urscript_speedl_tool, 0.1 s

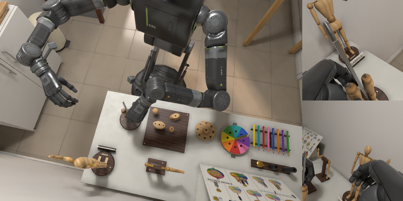R -320 720 274, 54 82 -19, 27 -38 -88, 50, tips 15 14 125, 21 79 126, 4 80 125, -12 80 122, -27 82 109. L -95 861 241, -25 95 18, 51 -3 86, 20, tips 15 -29 124, 21 -65 126, 4 -64 126, -13 -58 122, -27 -60 110. Base. Camera 1033, 0 94 33, 100 0 0

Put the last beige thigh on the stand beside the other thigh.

speedl(in_tool([0.000, 0.000, 0.000, 0.00, 0.00, 0.00]), a=5) # right
rq_move(122) # right
set_thumb([0.000, 0.000, 0.000]) # right
set_index([0.000, 0.000, 0.000]) # right
set_middle([0.000, 0.000, 0.000]) # right
set_ring([0.000, 0.000, 0.000]) # right
set_little([0.000, 0.000, 0.000]) # right
speedl(in_tool([-0.004, 0.002, 0.017, 0.00, 0.00, 0.00]), a=5) # left
rq_move(241) # left
set_thumb([0.000, 0.000, 0.000]) # left
set_index([0.000, 0.000, 0.000]) # left
set_middle([0.000, 0.000, 0.000]) # left
set_ring([0.000, 0.000, 0.000]) # left
set_little([0.000, 0.000, 0.000]) # left
set_base([0.000, 0.000, 0.00])
